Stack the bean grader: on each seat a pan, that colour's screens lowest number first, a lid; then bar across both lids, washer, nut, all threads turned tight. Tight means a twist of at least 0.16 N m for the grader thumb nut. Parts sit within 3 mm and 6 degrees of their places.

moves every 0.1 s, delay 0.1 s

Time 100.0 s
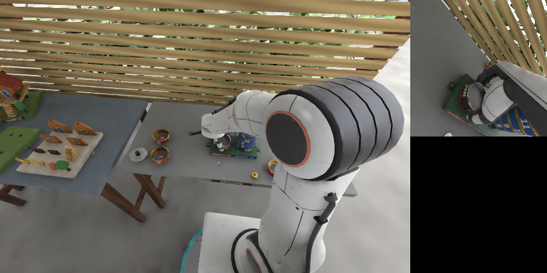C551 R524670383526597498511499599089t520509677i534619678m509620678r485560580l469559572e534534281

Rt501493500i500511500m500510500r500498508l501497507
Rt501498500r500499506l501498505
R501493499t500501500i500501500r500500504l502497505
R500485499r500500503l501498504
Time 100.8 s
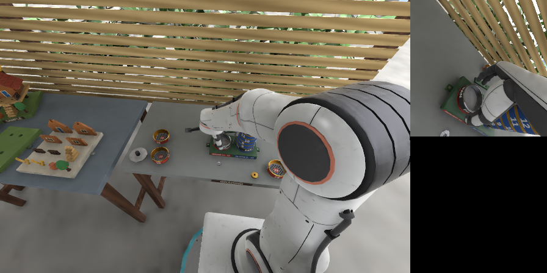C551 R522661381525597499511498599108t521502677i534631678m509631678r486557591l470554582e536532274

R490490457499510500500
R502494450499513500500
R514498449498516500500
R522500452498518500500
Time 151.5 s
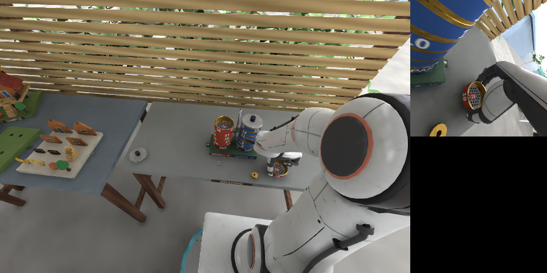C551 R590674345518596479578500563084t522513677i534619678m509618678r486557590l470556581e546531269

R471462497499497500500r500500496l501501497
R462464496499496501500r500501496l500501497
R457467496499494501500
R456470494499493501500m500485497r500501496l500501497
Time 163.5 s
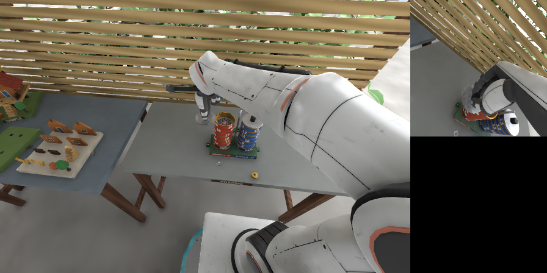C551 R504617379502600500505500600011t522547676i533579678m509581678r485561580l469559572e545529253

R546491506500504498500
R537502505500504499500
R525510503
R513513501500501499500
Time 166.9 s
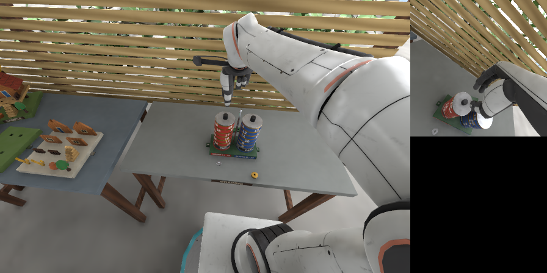C551 R524601383504600499511500599034t521538676i534594678m509594678r486558587l469556581e545530248

Rr500500503l501500502
Rr500501502l501498502 B502496501
R501499499r500500501 B508486501
B516472502
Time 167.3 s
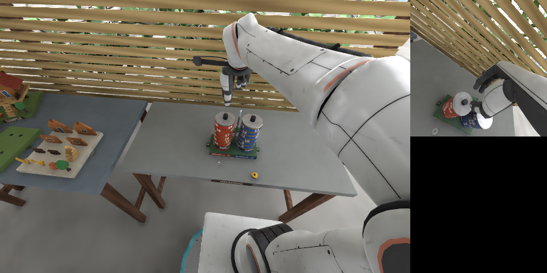C551 R524601383504600499511500599034t521538676i534594678m509594678r486557593l470556584e546530248

B522461503
B523458504
B520462503
R499500499 B514474502
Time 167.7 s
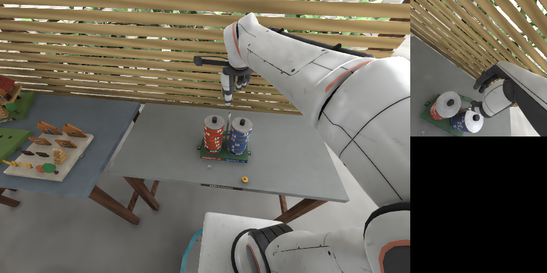C551 R524600382504600499511500599034t521539676i534594678m509594678r486557594l470555584e545530248

hold
hold
hold
hold
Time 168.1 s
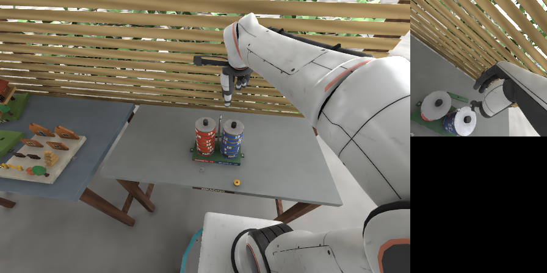C551 R523601382503600499511500599034t521539676i534594678m509594678r486557594l470555584e545530248

hold
hold
hold
Ri500501500
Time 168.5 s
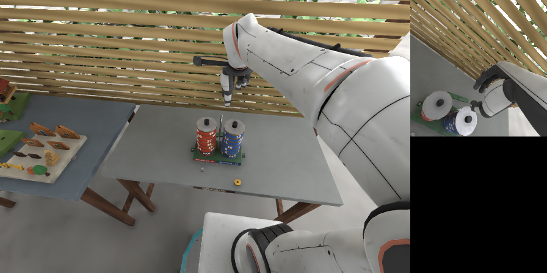C551 R524601382504600499511500599034t521539676i534594678m509594678r486557594l470555584e545530248

Rt500494501i499508502m499495496
Rt500478503i497526504m498477480
Rt500460502i494537502m499467453
Rt500456498i493542497m501477445
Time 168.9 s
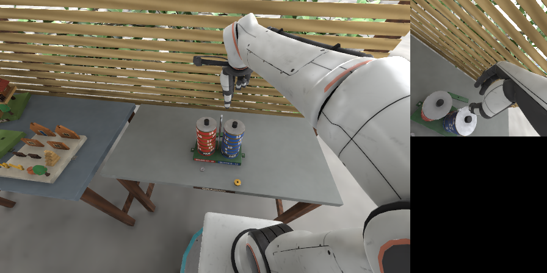C551 R524601382504600499511500599049t521525679i532612681m507578665r486557594l470555584e545530248

Rt500468496i492528495m502492457
Rt500483496i493515496m501499479
Ri496505498m500498491
Rm500500493
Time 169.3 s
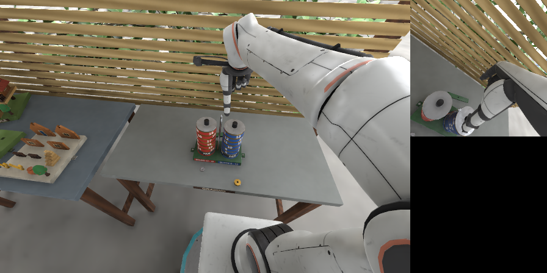C551 R524601382504600499511500599098t521485675i522648676m509561612r486557594l470555584e545530248

Rt500506502i500498501
R501501501500502500500t501513502i500492502
R501503502500506500500t501516501i500489501
R501506504500511500500t500511500i500489501
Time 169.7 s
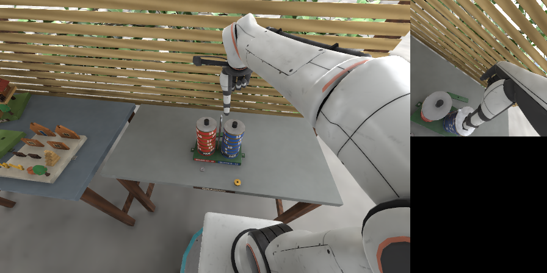C551 R524601383503600499514500599087t522494677i522642678m509562606r486557594l470555584e545530248

R501508507500515500500t499508499i499489500
R501511508500517500500t499511500i499488500
R501512508500518500500t500513500i500489500
R502512508500519500500t500512500i500489500
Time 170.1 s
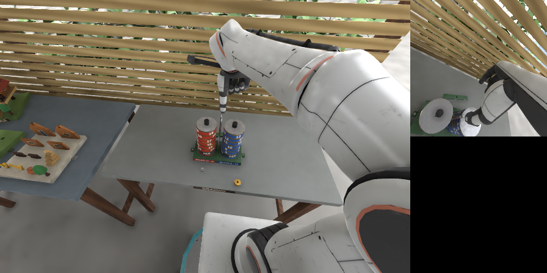C551 R524605386503600498536500593065t521508677i521627678m509562606r486557594l470555584e544529254

R501511509501519499500t500510500i500489500
R501512509501519499500t500509496i500489495
R501513508500518500500t500509491i500488488
R502513508500519500500t501510483i502488480
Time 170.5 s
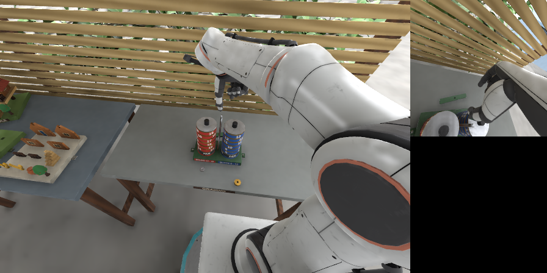C551 R524611390503600499562499579044t521522675i521611675m509562606r486557594l470555584e541530263

R502513507500519500500t501506486i502489484
R502513507500518499500t501503491i502497491
R502514507500518499500t501505493i500501500
R502515507500519500500t501505496i500499499
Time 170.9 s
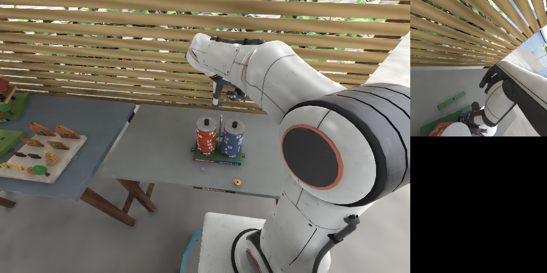C551 R525617393502600498582499558030t523530659i523600657m509562606r486557594l470555584e537532274

R502515506500519500500
R502514506500519500500t500501499
R501514506500519499500i500499500
R502515507500518499500
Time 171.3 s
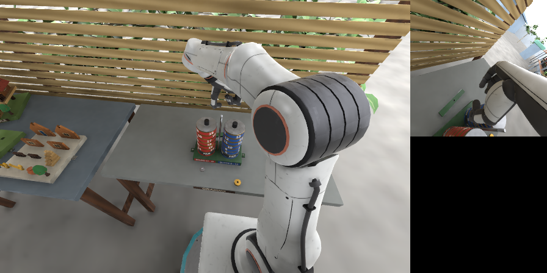C551 R525623396502600498595499531024t523535655i524599656m509562606r486557594l470555584e532536286

R502515507500518500500
R502515506500519500500
R502515506500519500500
R502516506500519499500
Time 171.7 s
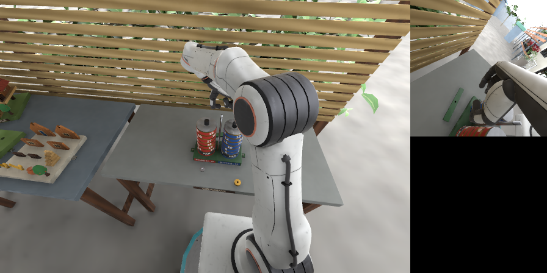C551 R526630399502600498600498503024t523534655i524599656m509562606r486557594l470555584e528542298

R502515506500519499500
R502515505500518500500
R502516505500518500500
R502517505501519500500
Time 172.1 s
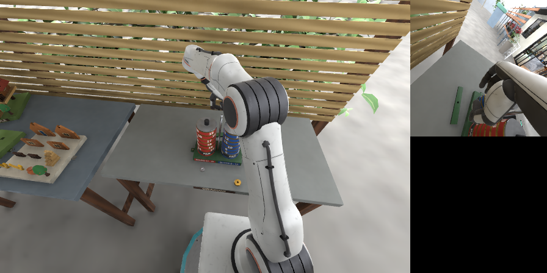C551 R526637402503600498596497474024t523534655i524599656m509562606r486557594l470555584e525551310

R502517504500519500500
R503517502500518500500
R503518502500518500500
R503519501500519500500
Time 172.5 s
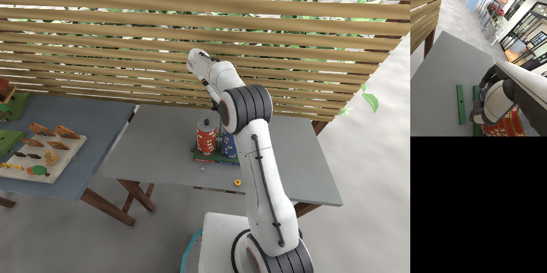C551 R527645404503600497585496447024t523534655i524599656m509562606r486557594l470555584e524561320

R504519500500519500500
R504519499500518500500
R504519499500518500500
R504520499500519500500
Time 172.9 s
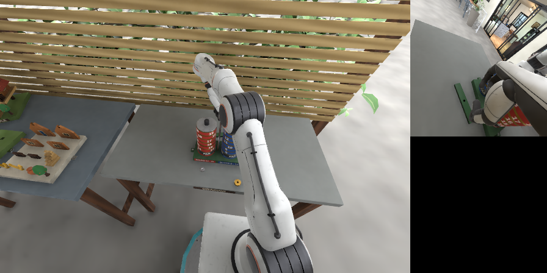C551 R528654404503600496566495425024t523534655i524598656m509562606r486557594l470555584e525571328

R503520499500519501500
R504520499500519501500
R504520499500518501500
R504522498500518500500
